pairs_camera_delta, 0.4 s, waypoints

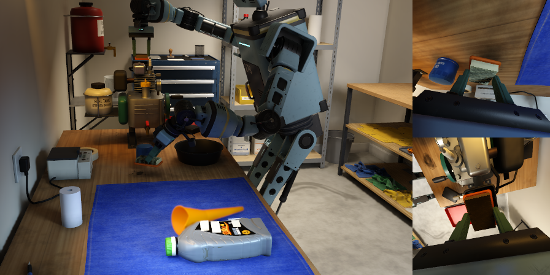R -295 -382 1960, -2 96 29, -98 3 -18, 51. L -195 67 1543, -58 72 37, -26 26 -93, 51. Base. Camera 1353, 2 -96 -29

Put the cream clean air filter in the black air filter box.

R: position x=+62 y=-19 z=+54 rotation rx=+0.1 ry=+0.0 rz=-0.2 grip=-1 | L: position x=-10 y=-103 z=+12 rotation rx=-5.0 ry=-4.6 rz=+11.3 grip=-2 | base forward=+0 left=+0 turn_left=+0.0
